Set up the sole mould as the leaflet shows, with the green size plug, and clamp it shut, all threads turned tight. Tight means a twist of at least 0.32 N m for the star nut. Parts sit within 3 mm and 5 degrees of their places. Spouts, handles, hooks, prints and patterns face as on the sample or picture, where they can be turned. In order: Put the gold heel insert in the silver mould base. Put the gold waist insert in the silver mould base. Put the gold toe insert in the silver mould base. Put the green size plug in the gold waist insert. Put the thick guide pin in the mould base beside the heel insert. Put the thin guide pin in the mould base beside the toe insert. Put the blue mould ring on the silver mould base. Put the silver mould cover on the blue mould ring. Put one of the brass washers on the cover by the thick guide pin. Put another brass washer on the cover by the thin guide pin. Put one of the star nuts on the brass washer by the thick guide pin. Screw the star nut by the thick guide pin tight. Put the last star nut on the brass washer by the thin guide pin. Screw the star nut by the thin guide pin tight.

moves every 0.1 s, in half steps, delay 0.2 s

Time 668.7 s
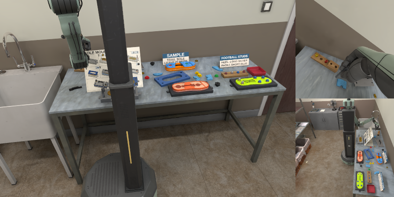C535 R364664643502600497519503598000t518547648i531565651m508565649r487551568e390628536

hold
hold
hold
B498500500
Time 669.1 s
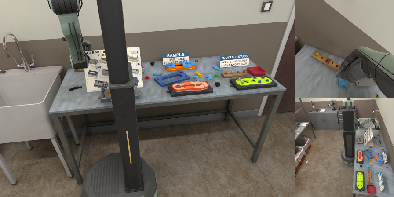C535 R364666643502600497519503598000t518547648i531565651m508565649r487551568e390628536

B491500500
B482500500
B473500500
B465500500
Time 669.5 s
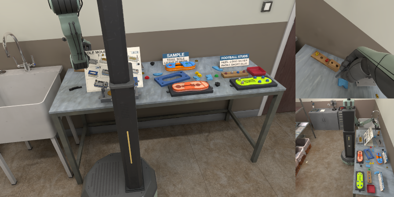C535 R366666644502600497519503598000t518547648i531565651m508565649r487551568e394628536

B458500499
B452500499
B447500500
B444500500
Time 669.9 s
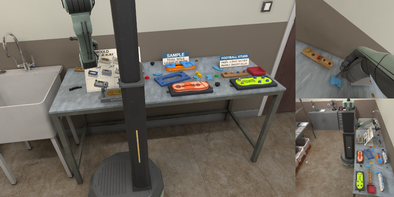C535 R383666646502600497519503598000t518547648i531565651m508565649r487551568e412628538

B441500500
B439500500
B440500500
B441500500
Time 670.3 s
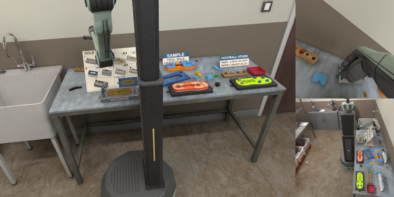C535 R408666648502600497519503598000t518547648i531565651m508565649r487551568e438628541

B444500500
B448500499
B454500499
B460500500
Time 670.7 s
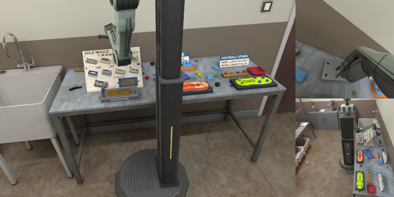C535 R434666651502600497519503598000t518547648i531565651m508565649r487551568e462628544

B467500500
B476500500
B485500500
B493500500
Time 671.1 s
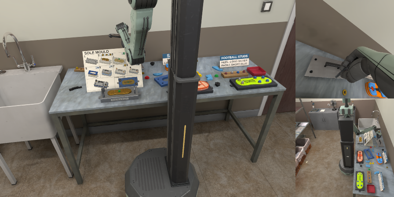C535 R451666653501600497519503598000t518547648i531565651m508565649r487551568e477628546

hold
hold
hold
hold
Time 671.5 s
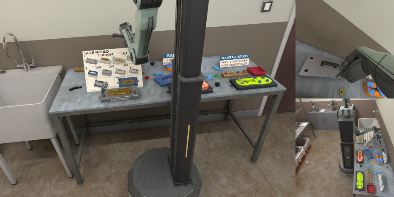C535 R453666654502600497519503598000t518547648i531565651m508565649r487551568e479628546

hold
hold
hold
R500484500
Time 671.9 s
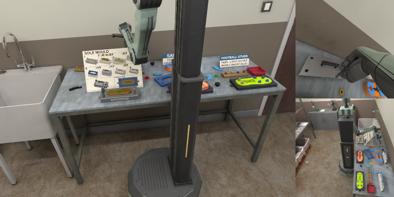C535 R453666654502600497519503598000t518547648i531565651m508565649r487551568e479628546

R500466500
R500442498
R501422494
R500408482502498498500
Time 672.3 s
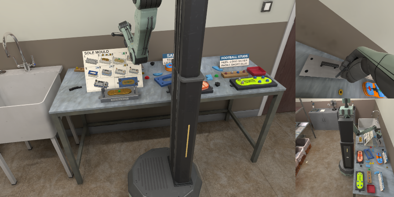C535 R453661654502600497519503598000t518547648i531565651m508565649r487551568e478627548

R499402467505496497500
R498402451505494497500
R499406438507494497500
R500414431507494495500
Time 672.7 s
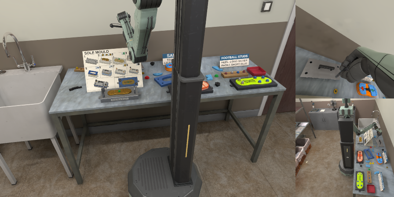C535 R453641649503600500517499598000t518547648i531565651m508565649r487551568e477627548

R501422425507492495500
R502438413507490497500
R506458403505490497500
R511490396502490498500
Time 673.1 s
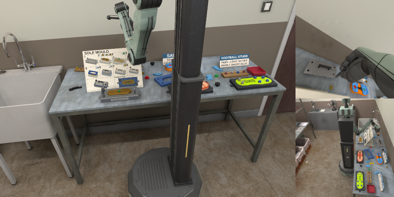C535 R453623634505600508512492599000t518547648i531565651m508565649r487551568e476630542

R515520397500488500500
R516544403496488501500
R516560411493490503500
R517572420493490503500
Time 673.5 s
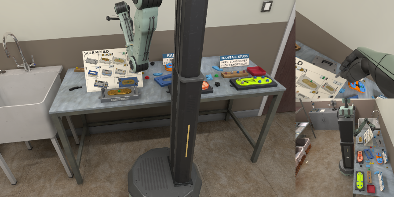C535 R456622612504599511504489599000t518547648i531565651m508565649r487551568e483637525

R518578424491490502500
R517580428491492502500
R517582430493492503500
R516584432493492503500
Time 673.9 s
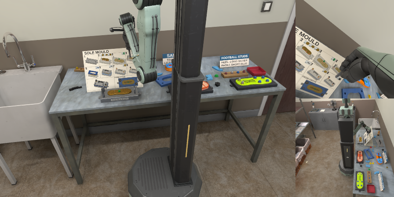C535 R459638594502600506496494600000t518547648i531565651m508565649r487551568e495640501

R515586436493492503500
R514588442494492501500
R513592450496494501500t502513496i498491497
R509588467498496502500t503514495
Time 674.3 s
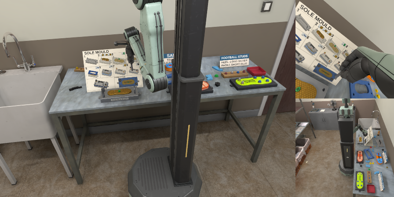C535 R463657579500600501490499600000t518547648i531565651m508565649r487551568e507637478

R505582485
R501562496
R500540498
R500518500
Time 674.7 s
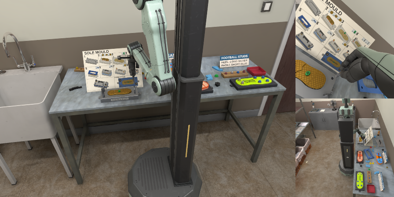C535 R465676573500600499488501599000t519547648i532565651m508565649r487551568e512634469

hold
Rt502509497i498493497m500497498
hold
R500500500
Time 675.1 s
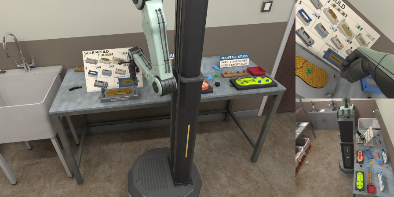C535 R464680573500600499488501599000t519547648i532565651m508565649r487551568e512633468

R503506496509500506500
R504510493518500512500
R504512491514500509500t502511497
R503510495t502512496i497492497m499495498
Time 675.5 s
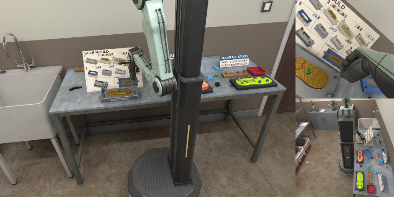C535 R465681573497600504488496599000t519547648i532565650m508565649r487551568e514631463

R500512500t502511497i497493498m499496499
R499512504t502512496i497492497m499495498
R500514502t503514496i498491497
R500516498t503514495i498490496m500495497
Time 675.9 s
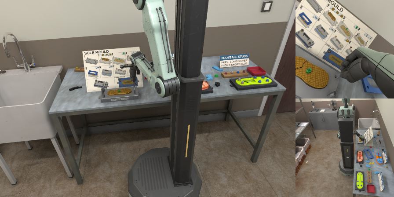C535 R465683572494599508488491599000t518547648i531566651m508565649r487551568e515630461

R501516496
hold
R502514498498500500500
hold
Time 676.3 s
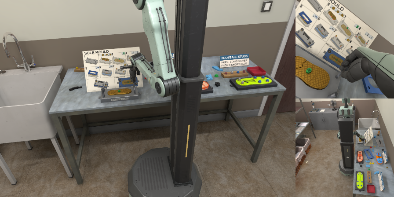C535 R465684572494599509488490599000t518548648i532566651m508564648r487551568e515630461

hold
R501520496
R500528498496500497500
R500532498
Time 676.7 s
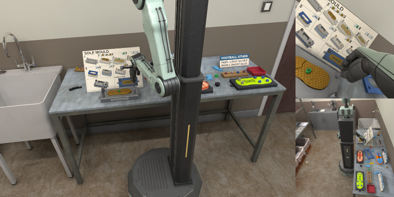C535 R465684573493599509488490599000t518549647i532566651m508564648r487551568e515630461

R500534498
R501538496
R501542496
R501544496
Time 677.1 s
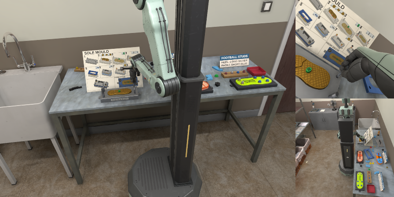C535 R465687573494599509488490599000t519552646i531564650m508563648r487551568e515630462

R503546495
R503546496
hold
hold
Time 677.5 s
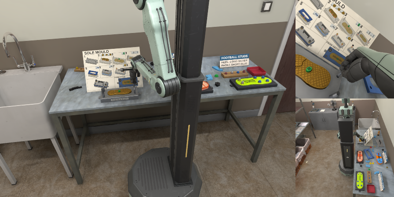C535 R465688572494599510488489599000t518554645i532564650m507563647r487551568e515630462

hold
R501528496
R499520494
R500514492
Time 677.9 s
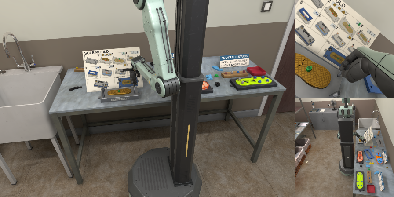C535 R465688572494599510488489599000t518553645i532564650m507562647r487551568e515630462

R498512489
R498510491
hold
hold
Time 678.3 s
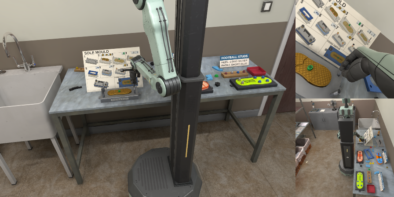C535 R465688571494599509488491599000t518554646i531563650m507563647r487551568e516630461

hold
R501514496500500502500
R501518494
R501524494500500502500
R499530496
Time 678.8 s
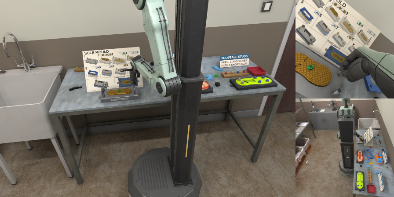C535 R465688571494599509488490599000t518554646i531563649m507563647r487551568e516630460

R499534496
R499540496
R499542496
R501542496
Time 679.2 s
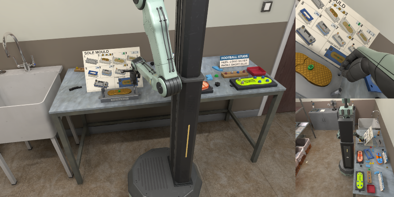C535 R465689571493599511488488599000t519554646i531563649m507562647r487551568e517629460

R501536496
hold
hold
R499532496495500497500
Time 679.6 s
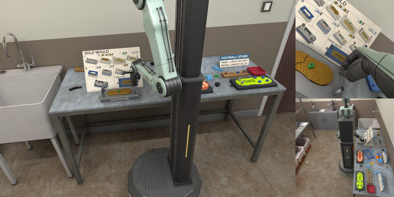C535 R465692571493599511488488599000t519554646i531563649m507562647r487551568e517629460

R499538494493500496500
R501538494
R501540494
hold
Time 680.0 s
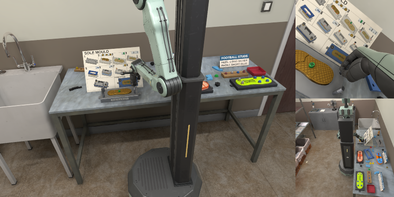C535 R465692571493599510488489599000t519554646i531562649m507562646r487551568e517630461

hold
hold
R499528494t502504499i498496499m500500501r500500501
R497516493t501494501i499504500m501507502r500499505
R497512495t501483503i501512501m501515503r500500508
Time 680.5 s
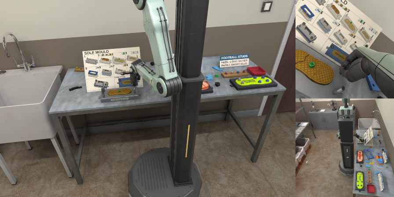C535 R465693571493599510488489599000t519554646i531562649m507562646r487551568e517630461

R497508495t500480503i500515500m501517503r500498510
R498504498i500516501m501517504
R497502504i499515501m501516505r500498504
Ri499513501m502516505
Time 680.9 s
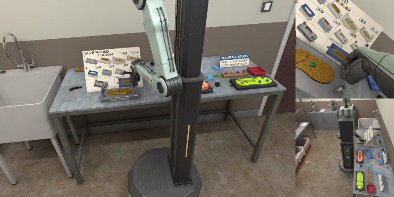C535 R465693569494599508488491599015t520537648i531571649m507570646r487549577e518629461

Rt500497500i499513501m502516505
Ri499513502m502517505
Rt500495501i499514503m503518506
Rt501503501i501509499m503519506
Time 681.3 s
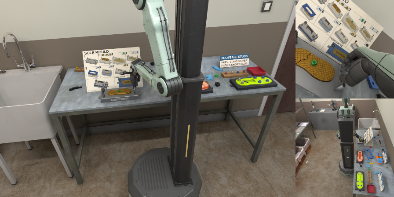C535 R465693569494600507488492599019t519536648i531576648m507573647r487548580e518629461

Rt501504502i500508499
Rt501506502
Rt501503500i498508498
Rt500499499i497508498
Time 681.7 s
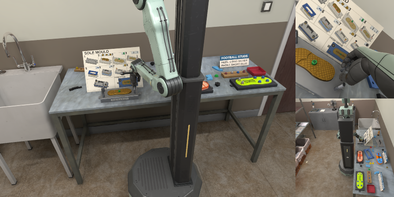C535 R465693568495600507488492599018t520539650i531577646m508576648r487548580e518629460

Ri497509499
Ri496514502
Ri497517503
Rt500499500
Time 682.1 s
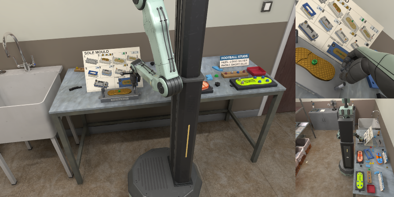C535 R465693568495600508488492599018t520540649i531578644m507577648r487548580e518629461

Ri498517503
Rt499497500
Rt499496500i499517503
Rt499494500
Rt499495500i500513502m502511504
R494502519t500498500i500504500m501504501
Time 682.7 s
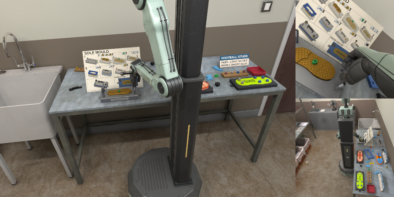C535 R465693568495600507488492599019t520541648i530580647m507578648r487548580e518629460

R494504521t500500501i500500499m500501500
R495506513t500501500i500494499m499497498
R499500506t500492500i500505502m500503500
R502498500t500487500i500511503m501508501
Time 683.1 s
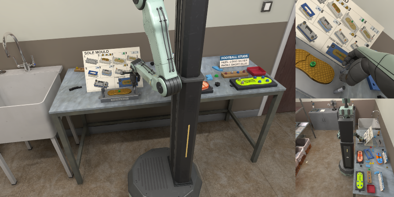C535 R464693571494600508488492599024t520539648i531583647m508580649r487548580e516630462

R502500500
Rm500503501
hold
Ri500499500
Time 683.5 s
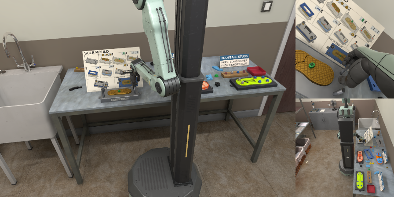C535 R464693572494600508488492599044t520527649i531593649m508587649r487548580e516631462

hold
Ri500498500
Ri500497500
R500496500
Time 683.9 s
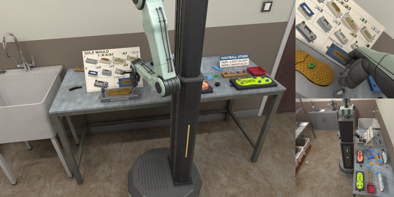C535 R464693572494600508488492599044t520526648i531593649m508587650r487548580e516631462

R500488502i500497500
R500478502i500497500
R500468502i500497500
R500458502
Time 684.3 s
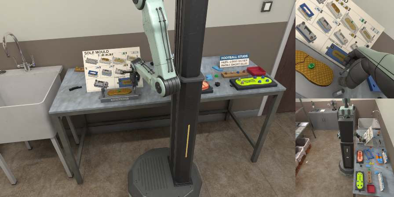C535 R464692572494600508488492599043t520526648i531589649m508587650r487548580e516630462

R500452500
R500452500
R500458500
R500470500
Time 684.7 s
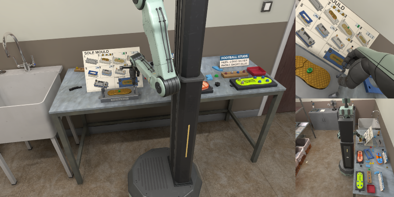C535 R464682572494600508488492599042t520526648i531587649m508587650r487548580e516630462

hold
R500498502
hold
hold
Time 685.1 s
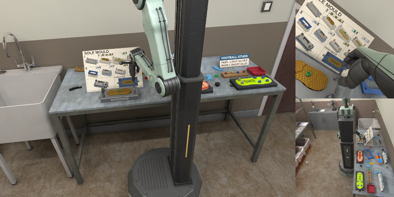C535 R464677572494600508488492599042t520526648i531587649m508587650r487548580e515631462

Rt500487500i497517500m497513500r500498505
Ri496516501m498517503r499502509
Ri497517500m498517502r498502509
Ri499514499m500518501r498503509
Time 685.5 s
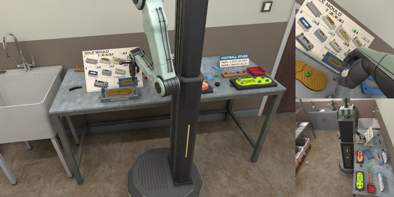C535 R464677572494600508488492599056t520520649i529596650m506594650r487547583e515631463

Ri500513499m500518500r499504509
Rm500518498r500504509
Ri500506500m500518497r500505509
Ri500505499m500518496r500506509
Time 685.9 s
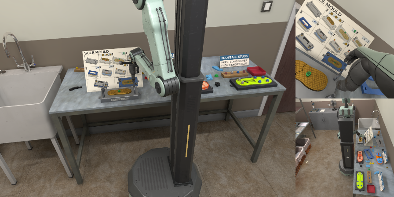C535 R464677572494600508488492599084t520513648i527615649m506618652r485552595e515631463

Ri501505499m500516496r500506509
Ri501505499m500512497r500507509
Ri500503500r500508508
Ri500502500r500509508
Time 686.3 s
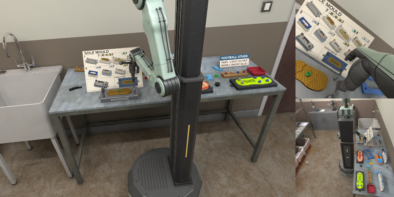C535 R464677572494600508488492599098t520513648i528621648m505640648r485559607e515631463

R500498500i500503500r500509508
R500486500500504500500i500504499r500510507
R502474500500510500500i500505499r500511507
R514470509500518500500i500505498r500511506
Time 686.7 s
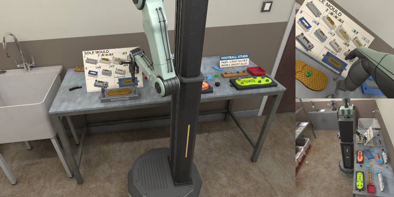C535 R464676572494600508488492599103t520513649i528626648m505644647r485570618e515631463

R532476521498526500500i500505498r500512505
R552496533496532499500i500504498r499512505
R567514543496536499500i500502499r499511504
R576524547496538499500r500508504
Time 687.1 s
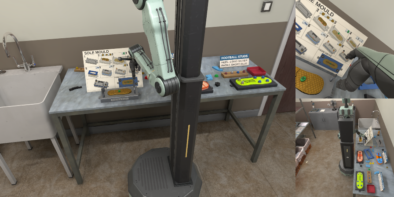C535 R469671575495600508504492600106t520513648i528632646m505645647r485585626e512632465

R582528550496538499500i500499501r500506503
R584532550496538499500r500504503
R584534550498538500500i500501500r500504503
R585536552498538500500r500504503
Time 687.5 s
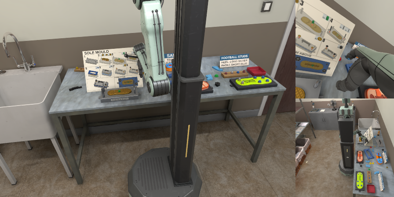C535 R486676586496600505532496595107t520513648i528633646m505645647r484595631e501636471

R587536553496538501500r500504503
R585536552496536501500r500504503
R585538552498536500500r500504503
R585538552498538500500r500504503
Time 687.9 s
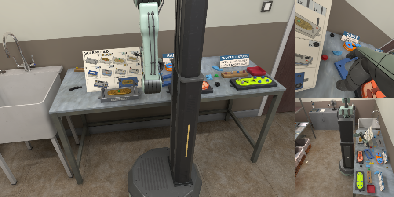C535 R505684597495600503558500582107t520513649i528634646m505645647r484601635e495639484

R584538550498538502500r500505502
R576536547498534502500r500505502
R567534541498528500500r500505502
R546530526500520498500r500505502
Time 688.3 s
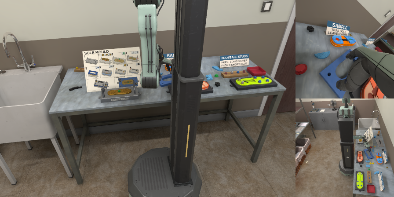C535 R523693608494600502578504562107t520513649i528634646m505645647r484607639e495640501

R522526513500510498500r500505502
R507514506r500505502
Rr500505501
Rr500505501
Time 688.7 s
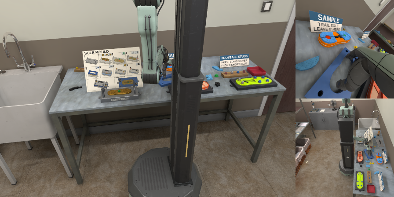C535 R531699613494600502585504552107t520513649i528634646m505645647r484614641e496640507

Rr500506501
R498502498r500505501
R493506494500502500500r499505500
R488510491r499506500
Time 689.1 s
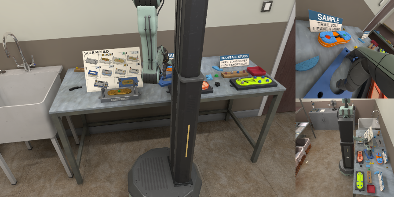C535 R532699613494600502585504552107t520513649i528634646m505645647r484621643e496640507

R491516494
R498522498r500505500
R502520500r500505500
R504514503r500505500
